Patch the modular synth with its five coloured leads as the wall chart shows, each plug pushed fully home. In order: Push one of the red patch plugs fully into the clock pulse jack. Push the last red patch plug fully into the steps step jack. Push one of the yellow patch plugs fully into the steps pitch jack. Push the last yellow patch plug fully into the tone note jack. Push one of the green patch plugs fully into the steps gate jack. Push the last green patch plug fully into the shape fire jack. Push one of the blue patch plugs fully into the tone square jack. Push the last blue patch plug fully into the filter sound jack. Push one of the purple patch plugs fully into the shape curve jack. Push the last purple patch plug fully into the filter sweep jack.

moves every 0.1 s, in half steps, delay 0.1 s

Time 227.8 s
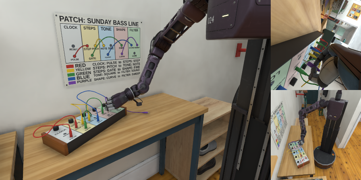C517 R465573424412537529471507405001t515528591i516545592m505537553r492537547l482535543e537498458

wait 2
R501502498
R501506496
R501506496
R499506498
R500508500
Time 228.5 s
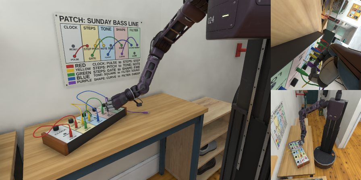C517 R465574424412537529471507405001t515528591i516545592m505537553r492537547l482535543e537499457

R501508498
R501508498
R501508498t499506497
R503506497
R505502496
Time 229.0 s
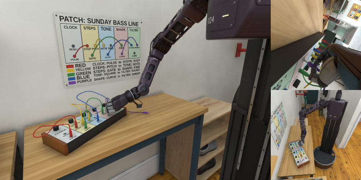C517 R465576424412537529471507405001t515528591i516545592m505537553r492537547l482535543e537500456

hold
hold
hold
hold
R500500500t501509496i502491494m500500501r500499501l500500501
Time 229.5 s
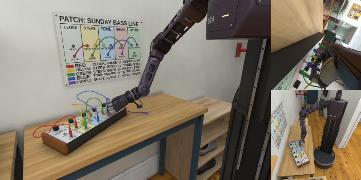C517 R465577424412537529471507405001t514528591i516545592m505537553r492537547l482535543e537500456

R501504502t502513493i503487491
R502508501t502514493
R502512501t502516491i504485489
R502514501t502519488i504482486m500500499r500500499l500500499
R501514502t503521486i505480484e491506492
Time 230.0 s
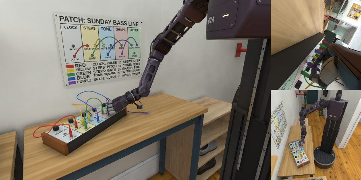C517 R465578424412537529471507405000t514528591i516545592m505537554r492536548l482535543e537501456

R502516501t504523484i506479481
R501518502t504525482i506477479
R503520503t505525481i506476478
hold
hold
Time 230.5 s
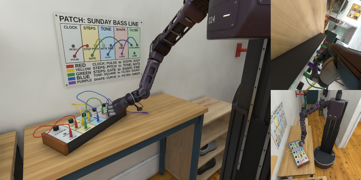C517 R465580424412536529471506405000t513529591i515546593m505537553r492536547l481535542e536502454

R501508502
R500504500
hold
hold
Rt504520487i505480484
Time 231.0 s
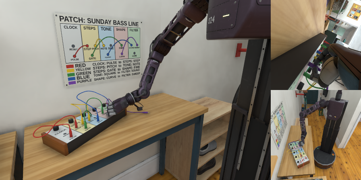C517 R465580424412537529471507405000t513529591i515546593m505537553r492536547l481535542e536502454

Rt501507496i501492495
Rt500499500i500501500
Rt500497500i500503500
Rt500494500i499505500
Rt501490501i499511499m500499504r500500503l500499503
Rt501495500i499510499m500498506r500499503
Rt501499500i499505499m500499507r500498506l501498505
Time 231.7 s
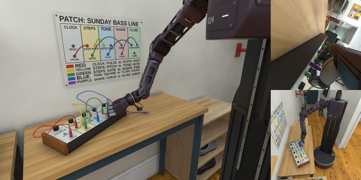C517 R465580424412537530471507405013t513521591i514556592m505536556r492535549l481534545e536502454

R503498497m500500505r500500503l500499502
R517492493i500498500m500501504r500500503l501498503
R535484490r500500502l501499502
R559470482498500492500
R575458478495498483500r500500502l500500501
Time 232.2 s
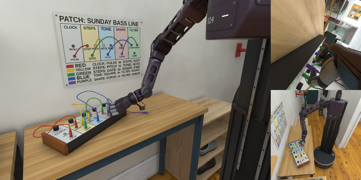C517 R472577422413539529471507405011t514522591i514556592m505536562r492534554l482532549e539499458

R565458481491496469500
R543464489487494458500r500500501
R527470498487494450500l500501501
R522474504487494448500
R520478511487496448500
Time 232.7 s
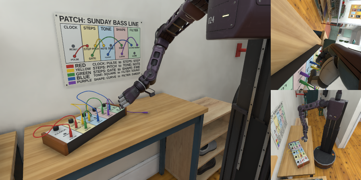C517 R484570420432570521477507403011t514523591i514556592m505537562r492534555l482533550e544484467

R520482517487496450500
R518484518486498454500
R516486518487498458500
R513488521489498457500
R514490527490498453500e469466495
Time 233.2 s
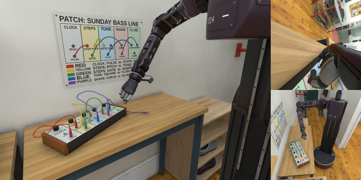C517 R490567425464593510482504402011t514523591i514556592m505537562r492534555l482533550e539472468

R517490535489498449500
R523494541490498447500
R523494543490498447500e483506492
R526494545492496446500e483518491
R531496549493496448500e478524488
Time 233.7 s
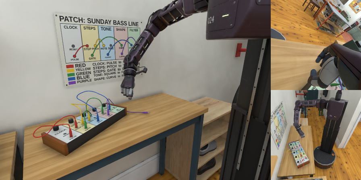C517 R497565435508600501486502401011t514523591i514556592m505537562r492534555l482533550e535470467

R535496556492494450500e472522483
R536496558493494454500e472526481
R535498554495494462500e472528481
R530500543498496471500
R522498531499496482500
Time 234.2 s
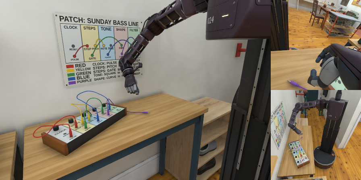C517 R506564448543590496490500400011t514523591i514556592m505537562r492534555l482533550e529476463

R513498517499498490500
hold
hold
hold
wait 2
R501500498
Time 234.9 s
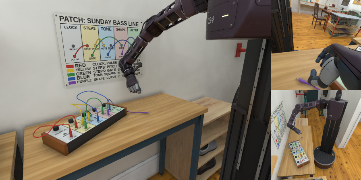C517 R508564451547588495491499400011t514523591i514556592m505537562r492534555l482533550e528477462

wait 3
R502502499
R502514499e500516500
R501530498e500532500
R501546498e499548498
R501554498e494554493
R501548498e496550495
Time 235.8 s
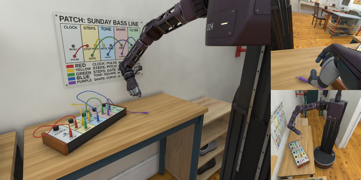C517 R508570451547588495491500400011t514523591i514556592m505537562r492534555l482533550e528483462

R501540498e498542499
R502538499e501540502
R499540498e501542502
R501532498e506538507
R501518498e506524505
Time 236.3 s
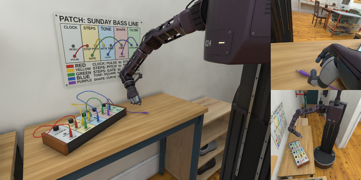C517 R508583451547588495491499400011t514523591i514556592m505537562r492534555l482533550e527496462

hold
hold
hold
hold
R508508498502498499500
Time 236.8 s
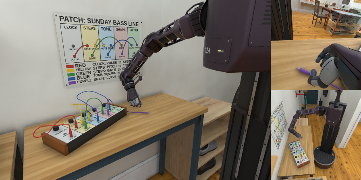C517 R508584451547588495491500400011t514523591i514556592m505537562r492534555l482533550e528497462

R515520495
R522532496
R524540495
R522540496
R516534497
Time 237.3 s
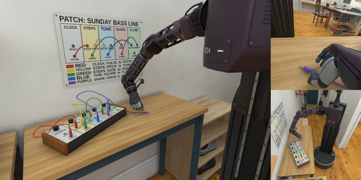C517 R513591450547588496492500400011t514523591i514556592m505537562r492534555l482533550e528502461

R508524498
R503514497
R501506498
hold
hold
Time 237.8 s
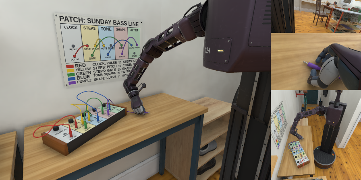C517 R514595450547588497492500400011t514523590i514556591m505537562r492534555l482533550e527505459

Rt500505500i500495500
hold
R501502498i501495500
Ri501495500
hold
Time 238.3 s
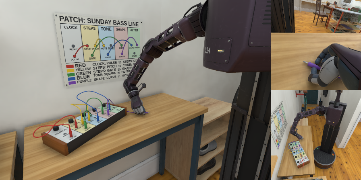C517 R514596450547588497492500400004t515527590i515550591m505537562r492534555l482533550e527505459

Rt499502500i500495500
Rt499497500i500495500
Rt500499500i500499500
Rt500504498i501496497m500500499r500500499l500500499
Rt501510496i502494495m500500497r500500497l500500498
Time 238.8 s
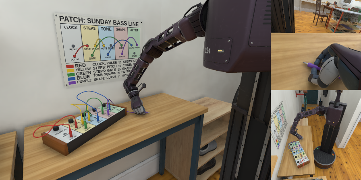C517 R514596450547588497492500400002t515526590i516546591m505537562r492534555l482533550e527505459

Rt501511495i502492495l501500498
Rt501511496i501491496m500500497l501500498
Rm500500497r500500498l501500498
R501496498i498491495r500500498
R501492498m500500497r500500498l500500498
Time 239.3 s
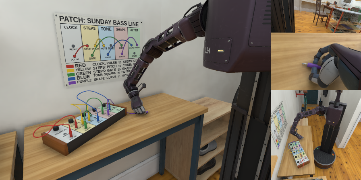C517 R514596450547588497492500400000t515528590i517546591m505537557r492534551l483533547e527505459

R501480498t502508496i500492495r500500498l500500498
R499466498t501505498i501495498m500500498r499500498
R501450498t501503498i501497498m500500498r499500498l500500498
R501440498r500501498
R501444498m500501498l500501499
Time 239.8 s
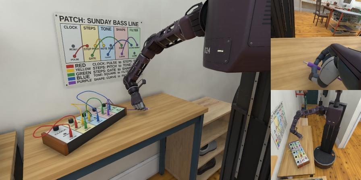C517 R514586450547588497492501400000t515528590i516546591m505537554r492534548l482533544e531497464

R501456498500498500500t500505499i500495498r500501499l500501499
R501474498
R499488498500500500500
hold
hold
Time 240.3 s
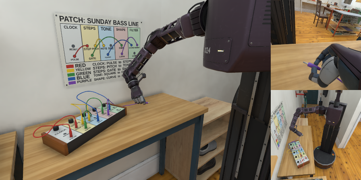C517 R514580450547588497493501400001t515528590i516546592m505538553r492535547l482534543e534493466

hold
R499488496499502504500
R494474495501506512500
R488454495502512522500
R482436497503518532500
R478426496505520538500
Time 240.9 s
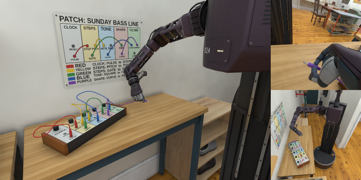C517 R512574449537593496487501401001t515529591i516546592m505538553r492535547l482534543e545487471

R474424495508520539500
R467424495510520541500t501505498i501495497r500501500l500501500
R462426497510520541500i501494497
R454430499511520538500
R444434500513518538500i501495497
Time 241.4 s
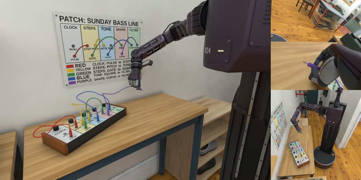C517 R502555449501600500469501405000t515528591i516546592m505538553r492536547l482535543e566482473

R435444500513516538500
R429454500514514540500
R425470501516510539500t500506497i501494496
R423482500518506540500t501508497i502493496
R427500499521500542500t501509496i502492495
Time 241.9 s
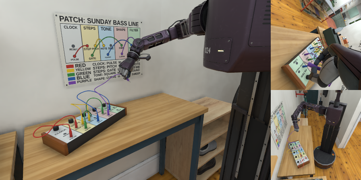C517 R484543451469594515458500409000t515529590i516545592m505538552r492536547l482535543e567481473

R432514497521498544500t501510495i502491494
R442526494520496546500t501511494i500489493
R456532492520496546500
R472538491522494546500
R486546488522494546500
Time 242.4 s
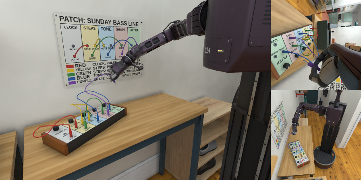C517 R468547451436571528460500409000t515529590i516545592m505538552r492536547l482535543e560482473

R496562487519492544500
R504576486515488537500
R509576487510486526500
R509566489505488517500
R506548492503492510500
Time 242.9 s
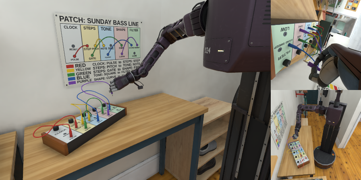C517 R467563448415544529468500405000t515529590i516545592m505538552r492536547l482535543e547489471

R505530494504496505500
R503514497502498501500t501509495i502491494
Rt501506497i501494496r500501499l500500499
Rt501505498i501495497
hold
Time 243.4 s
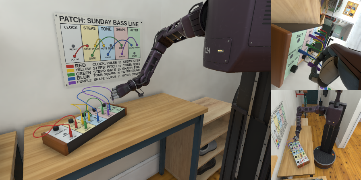C517 R468568447413541526471501404000t515529590i516545592m505538552r492536547l481535543e544491470

hold
hold
hold
hold
hold
hold
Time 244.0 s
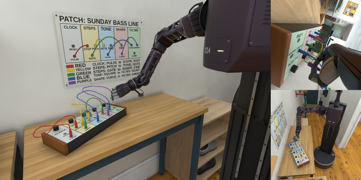C517 R468568448413541527471501404000t515529591i516545592m505538552r492537547l481535542e544491470

hold
hold
R502510499503500503500
R504520501506500505500
R504526501506500505500
R502524499506500505500
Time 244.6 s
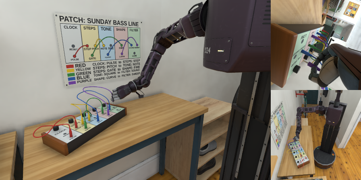C517 R468572448412538528471503404000t515529591i516545592m505538552r492537547l481535542e542493469

R502520499
R499514498
R499510498
R499510498
R501508498
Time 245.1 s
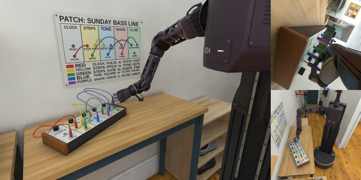C517 R468576448411536528471504404000t515529591i516545592m505538552r492537547l481535542e540496468

R501508498
hold
hold
hold
R502500499t501508496i502492495m500500501r500499501l501500501
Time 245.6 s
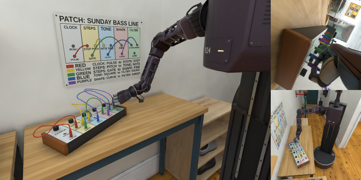C517 R468577448411537528471504404000t515528591i516545592m505538552r492537547l481535542e539497467

Rt501513493i502489492
R504504499t501514492i502487491
R502510501t501517490i501484488
R502512501t503519488i503482486m500500499
R501514502t504521486i504480484
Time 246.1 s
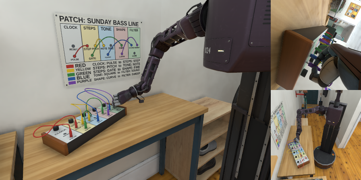C517 R469578448411536528471503404000t514529590i516546592m505538553r492536548l482535543e538498467

R500514500t505523484i506479482
R502516499t505524482i506477479r499501499
R502518501
R501518502
hold
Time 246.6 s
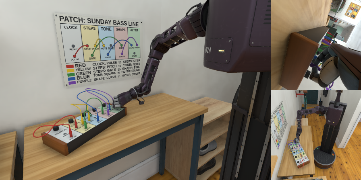C517 R469580448411536528471503404000t514530590i516546592m505538552r491537547l482535543e537500466

hold
R500508500
R501506498
R499504498
hold
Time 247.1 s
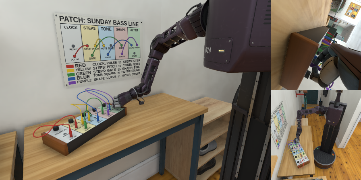C517 R469580448411536528471503404000t514530590i515546592m505538552r491537547l482535543e537499466

hold
Rt503513492i503486491
Rt499500500i500499500
Rt500498500i500502500
Rt500496500i499504500
Rt501491501i499510499m500499502r500500501l500500501
Ri499510499m500499506r500498505l500499503
Rt500497500i499506499m500498506r500499503
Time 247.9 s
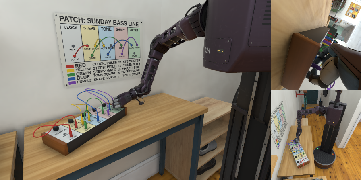C517 R468581448411537528471504404011t514522591i514555592m505537555r491536549l482535544e537500466

Ri500501500m500499506r500498505l501498504
R511496495t500501499m500500504r500500503l500500503
R526490490t501501500m500501503
R548472479499502498500r500500502l500500501
R569448465498504494500l501499502
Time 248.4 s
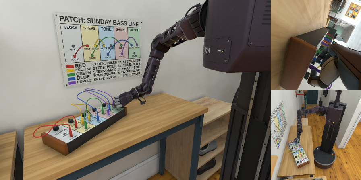C517 R473578446412537529471504404011t514523591i514556592m505536562r491535554l482534549e541497468

R566422447495510489500m500500501
R538402430491516484500
R506396415488520481500r500499501
R487410406487520479500
R478428406487518477500
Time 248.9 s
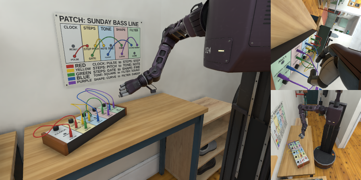C517 R481556429423551537457502410011t515523591i514556592m505536562r491534555l482533550e554486472

R478446419487516479500
R483462436489514484500
R489476457493510490500
R495486475496506493500
hold
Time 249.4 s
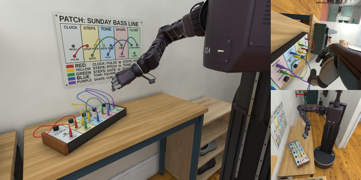C517 R478548415434564540448501415011t515523591i514556592m505536562r491534556l482533550e545488471

R499498496
hold
hold
hold
hold
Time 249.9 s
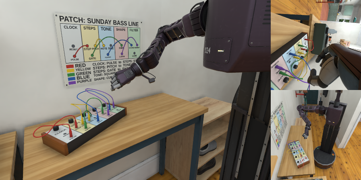C517 R478547415435564540448501415011t515523591i514556592m505536562r491534556l482533550e545488471

hold
hold
hold
hold
hold
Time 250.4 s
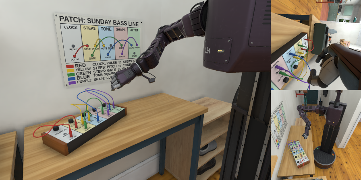C517 R478547415435564540448501415011t515523591i514556592m505536562r491534556l482533550e545488471

done
